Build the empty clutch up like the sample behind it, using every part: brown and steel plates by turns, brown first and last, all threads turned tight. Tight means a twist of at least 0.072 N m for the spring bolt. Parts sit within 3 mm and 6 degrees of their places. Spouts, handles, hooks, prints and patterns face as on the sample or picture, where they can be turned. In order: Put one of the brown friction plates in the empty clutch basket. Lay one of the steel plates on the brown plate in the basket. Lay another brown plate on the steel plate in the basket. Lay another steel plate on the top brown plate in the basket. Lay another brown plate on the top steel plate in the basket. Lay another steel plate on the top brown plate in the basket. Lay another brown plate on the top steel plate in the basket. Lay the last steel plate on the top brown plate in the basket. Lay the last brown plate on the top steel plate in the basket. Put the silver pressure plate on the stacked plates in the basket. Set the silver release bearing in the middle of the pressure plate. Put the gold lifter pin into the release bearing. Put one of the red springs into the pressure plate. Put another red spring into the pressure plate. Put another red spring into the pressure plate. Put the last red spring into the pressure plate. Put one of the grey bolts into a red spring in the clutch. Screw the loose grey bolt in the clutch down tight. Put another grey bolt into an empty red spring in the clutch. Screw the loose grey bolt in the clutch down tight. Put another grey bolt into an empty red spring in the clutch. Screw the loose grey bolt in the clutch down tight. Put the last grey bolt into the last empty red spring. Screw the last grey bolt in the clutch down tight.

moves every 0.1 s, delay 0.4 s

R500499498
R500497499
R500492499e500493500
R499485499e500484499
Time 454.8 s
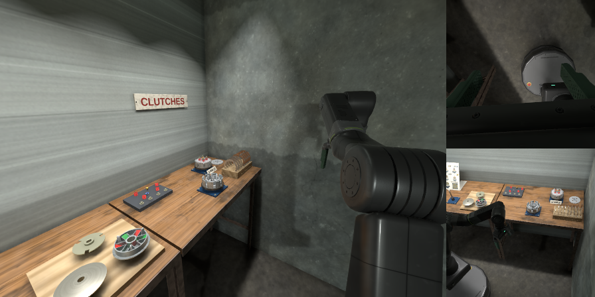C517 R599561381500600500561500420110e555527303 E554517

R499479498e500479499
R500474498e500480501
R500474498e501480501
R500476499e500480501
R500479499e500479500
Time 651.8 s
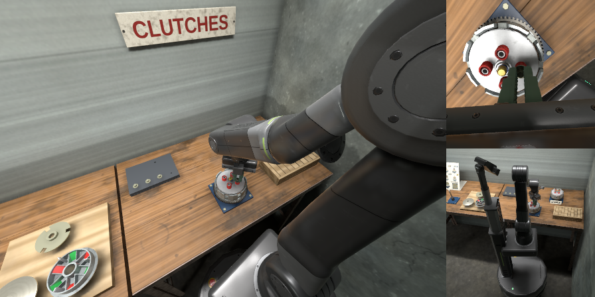C545 R509629341500600501595500470009e532507277 E550545

R500500499500538501500
R501500500500525501500
R501500500500510500500
hold
hold
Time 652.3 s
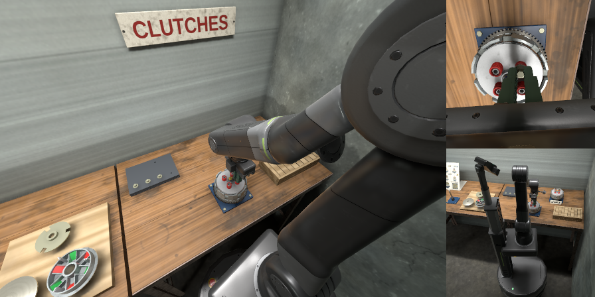C545 R509629341500600501544501410010e532507277 E550545

R501500500500500500510
R501500500500500500508
hold
hold
R501499499
R500494499500498500500
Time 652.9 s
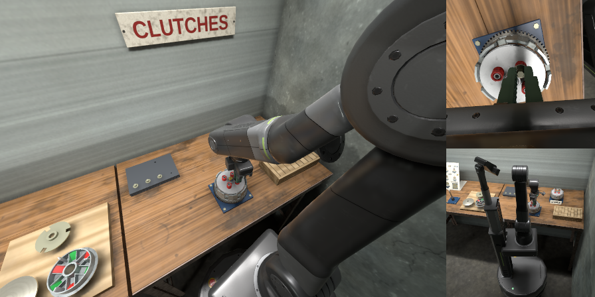C545 R509629341500600500530500405010e532507277 E550545

R498489500500495500503
R490486502500487500500
R479486505500479500500
R465494508500474500500
R453503510500471500500
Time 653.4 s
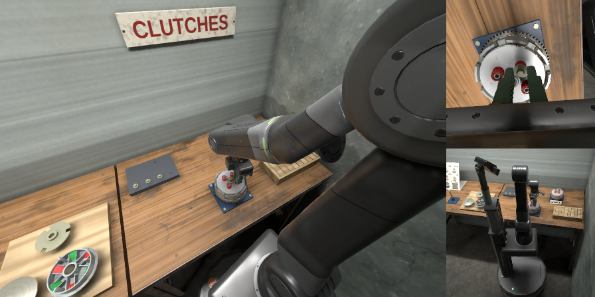C545 R509629341500600500531500405018e532507277 E550545

R445510512500469500500
R441513513500469500500
R440514513500469501500
R440514513500469501500
R441514513500469501500
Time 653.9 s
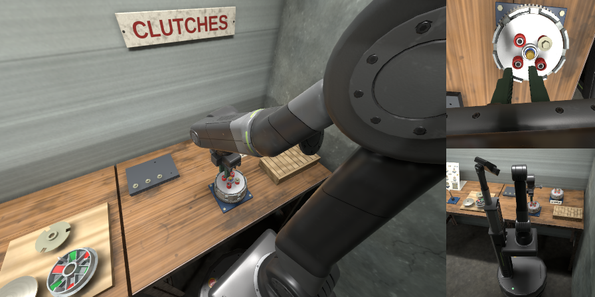C545 R494625344500600501565500424021e527508280 E550545

R441514513500469501500
R440513513500469501500
R441513513500469500500
R445514512500469500500
R452513511500470501500
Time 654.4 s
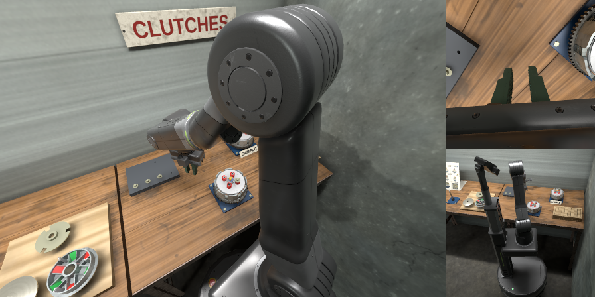C545 R461632352500600500596500474021e505515294 E550545

R468510508500476501500
R486507504501483501500
R496503501501491501500
R500500500500497501500
hold
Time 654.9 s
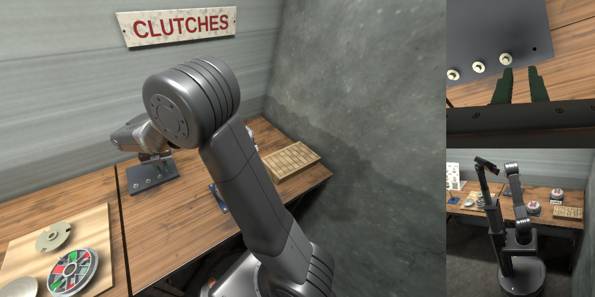C545 R430640359501600500595499532021e484529304 E550545

hold
hold
hold
R502499500
hold
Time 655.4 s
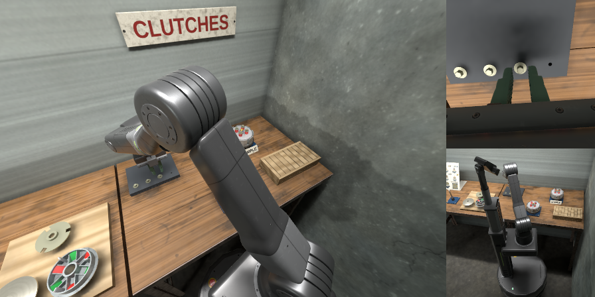C545 R426642360500600500588500547021e481531305 E550545

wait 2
R502502499
R502506497500499500500
R502510496
R502512497
R501509498
R501505499
hold
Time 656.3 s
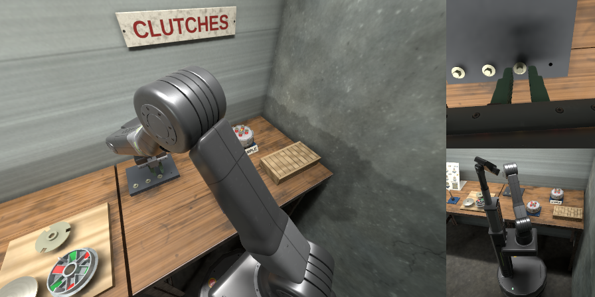C545 R426644359500600500588500548021e481532305 E550545

hold
R502500500500500500479
hold
R501499500
hold
hold
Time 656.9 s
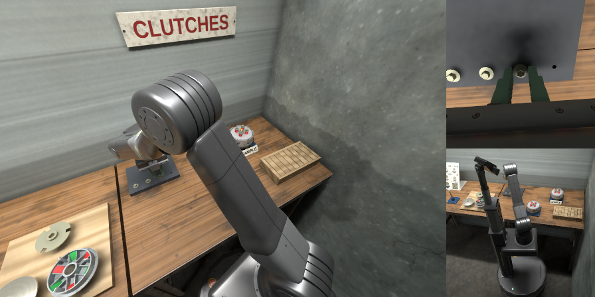C545 R427647359500600500588500548021e479533306 E550545

hold
R501492500500496500500
R501483500500491500500
R504470499500478500500
R509462498500465500500
R520463496500455500500
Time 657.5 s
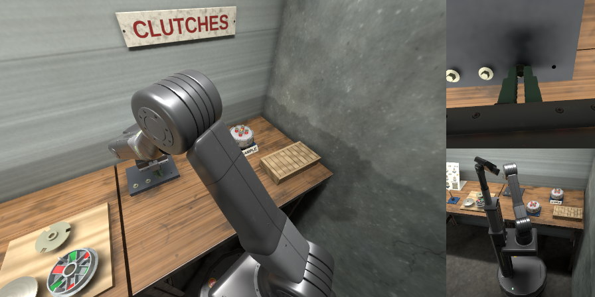C545 R427647359500600500588500548009e479533306 E550545

R531470494499448499500
R543480492500445499500
R552488491500445500500
R558492490500445500500
R559494489500445499500
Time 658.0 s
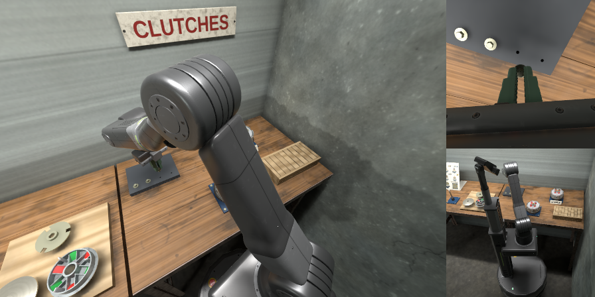C545 R431632358500600501554500584009e487526301 E550545

R559494489500445499500
R559494489500445499500
R559494489500445499500
R558494489500445499500
R554495490500445499500
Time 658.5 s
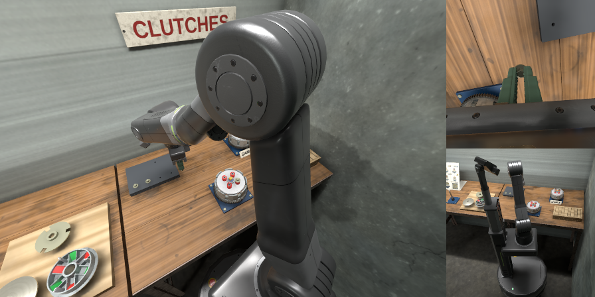C545 R458625352500600500455499589009e506514293 E550545

R546497491500447500500
R529500494500456500500
R514502497500468499500
R505502499500483499500
hold
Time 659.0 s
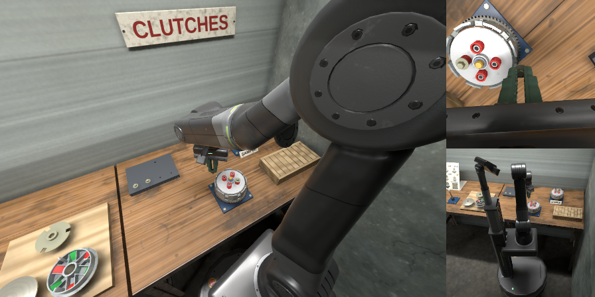C545 R488622346500600500400500506009e525508282 E550545

hold
hold
hold
hold
hold
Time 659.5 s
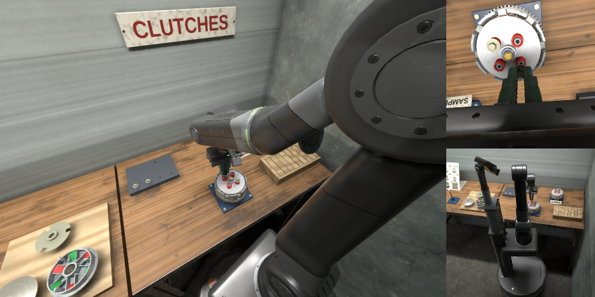C545 R497623345500600500409500458009e529507279 E550545

hold
R500502500
R500504500
R500506499
R501508499
R501509500
R501508500
R501505500
R501503499
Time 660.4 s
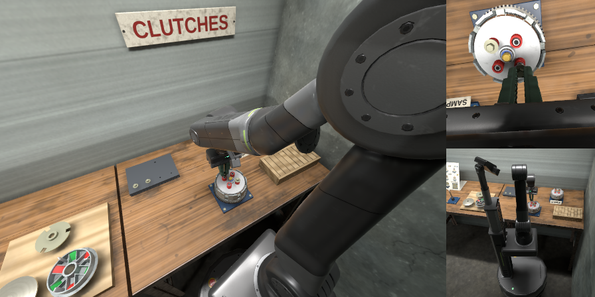C545 R496625345500600500409500458009e528507280 E550545

hold
hold
R500501499500523500500
R500501499500546501500
R500501499500554501500
R500501499500555500500
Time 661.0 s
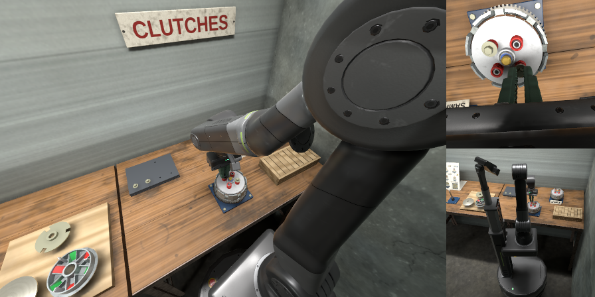C545 R496628345500600500409500458009e526508282 E550545

R500501499500555500500
R500501499500555501500
R500501499500556501500
R500501499500556501500
R499500499500555501500
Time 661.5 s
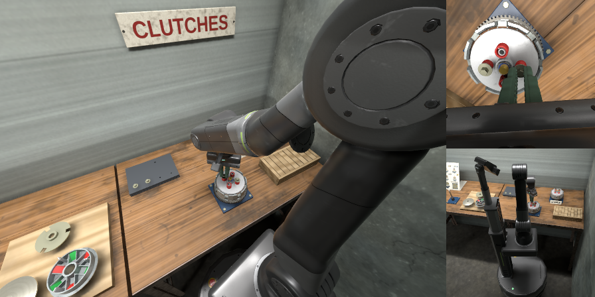C545 R496628345500600500405500531009e526508282 E550545

R499500499500555501500
R499500499500556501500
R499500499500556501500
R499500500500555501500
R499500500500555501500
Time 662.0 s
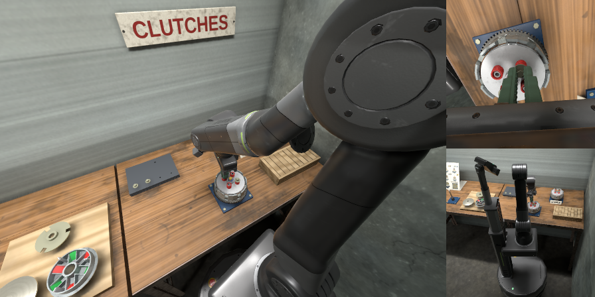C545 R496628345500600500478500598009e526508282 E550545

R499500500500556501500
R499500500500556501500
R500500500500555501500
R500500500500555501500
R500500500500555501500
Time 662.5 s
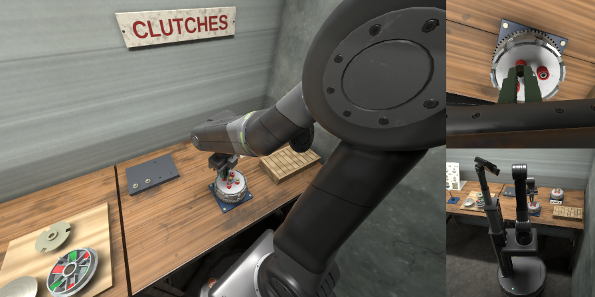C545 R496628345500600500573500569009e526508282 E550545

R500500500500555500500
R500500500500555500500
R500500500501555501500
R500500500501555501500
R500500500500555500500
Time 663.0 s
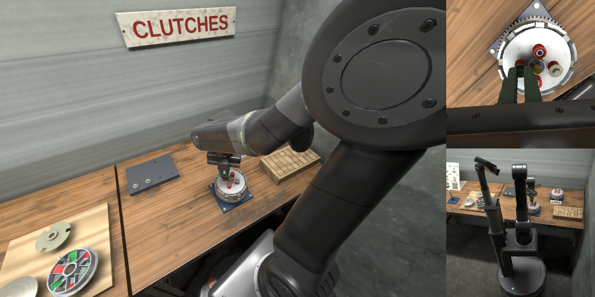C545 R496628345500600500596500472009e526508282 E550545

R500500500500555500500
R500500500500554500500
R500500500500554501500
R500500499501551500510
R500500499500532500507
